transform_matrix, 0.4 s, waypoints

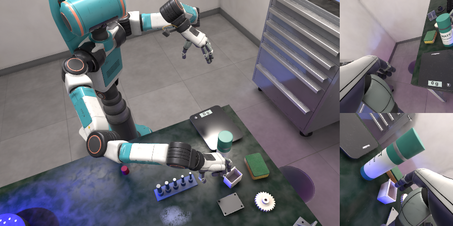R 730 -325 842, 24 -10 -96, 66 75 9, 82, tips 15 -2 122, 24 95 121, 6 97 123, -9 31 78, -18 32 70. L 517 64 1030, 0 0 -100, -100 0 0, 93, tips 15 10 122, 21 -103 119, 4 -105 123, -13 -106 119, -28 -102 98. Camera 804 -720 1660, -33 56 -76, 91 41 -9
right matrix: -0.712 0.658 0.243 0.730 0.657 0.748 -0.101 -0.325 -0.248 0.087 -0.965 0.842; gripper: 0.082; thumb: 0.015 -0.002 0.122; index: 0.024 0.095 0.121; middle: 0.006 0.097 0.123; ring: -0.009 0.031 0.078; little: -0.018 0.032 0.070
left matrix: 0.003 -1.000 -0.001 0.517 -1.000 -0.003 0.001 0.064 -0.001 0.001 -1.000 1.030; gripper: 0.093; thumb: 0.015 0.010 0.122; index: 0.021 -0.103 0.119; middle: 0.004 -0.105 0.123; ring: -0.013 -0.106 0.119; little: -0.028 -0.102 0.098

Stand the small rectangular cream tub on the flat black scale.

right matrix: -0.773 0.567 0.284 0.788 0.565 0.819 -0.098 -0.285 -0.288 0.085 -0.954 0.827; thumb: 0.015 -0.001 0.122; middle: 0.006 0.096 0.123; little: -0.018 0.032 0.071
left matrix: 0.002 -1.000 -0.002 0.517 -1.000 -0.002 0.000 0.063 0.000 0.002 -1.000 1.030
